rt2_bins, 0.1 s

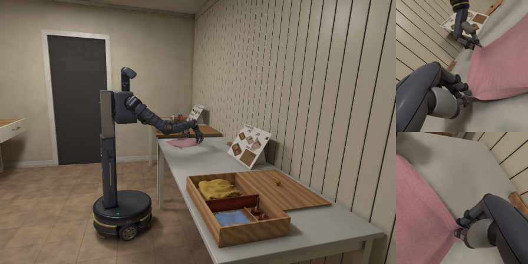R 691 -175 34, -4 2 -100, 93 36 -3, 0, tips 15 43 124, 22 51 126, 2 48 126, -12 47 122, -28 49 109. L 677 56 33, 31 -42 -85, -26 83 -50, 0, tips 15 -44 122, 25 -54 126, 3 -57 126, -13 -56 123, -29 -57 110. Base. Camera -378 -2128 605, 47 86 -21, 88 -47 4

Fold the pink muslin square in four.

0 128 128 128 128 128 128 254 128 128 128 128 128 128 128 128 128 128 128 128 128 128 128 128 128 128 128 128 129 172 128 131 128 127 126 127 129 127 127 128 128 128 128 128 128 128 128 128
